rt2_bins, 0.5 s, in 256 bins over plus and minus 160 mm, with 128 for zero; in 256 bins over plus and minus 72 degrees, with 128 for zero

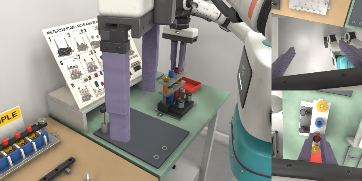R 354 -308 175, 0 0 -100, 94 -33 0, 21. L 330 320 366, 0 0 -100, 0 -100 0, 128. Base. Camera 240 609 549, 27 -84 -47, -95 -31 0

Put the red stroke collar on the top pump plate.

0 128 128 119 128 128 128 255 128 128 128 128 128 128 0 128 128 128
